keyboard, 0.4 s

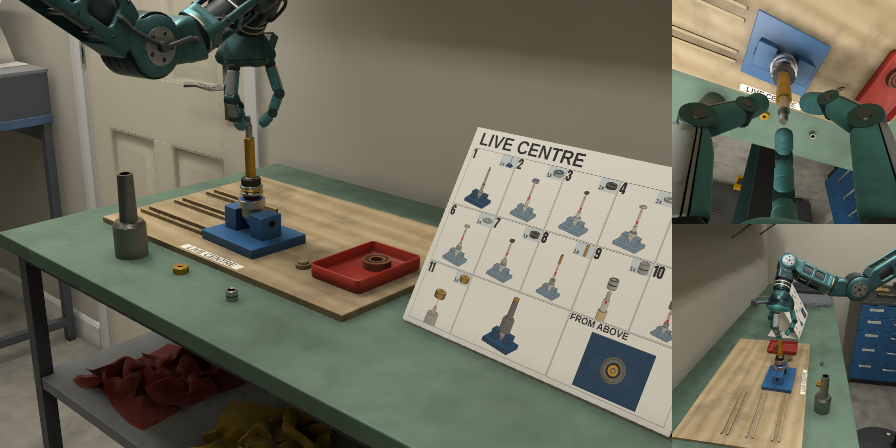R -153 317 1495, 0 100 0, 59 0 -81, 33, tips 0 -25 153, 22 13 153, -21 12 153. Camera 552, 0 32 95, 100 1 0

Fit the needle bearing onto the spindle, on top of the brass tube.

> a9 r24 s28 e2
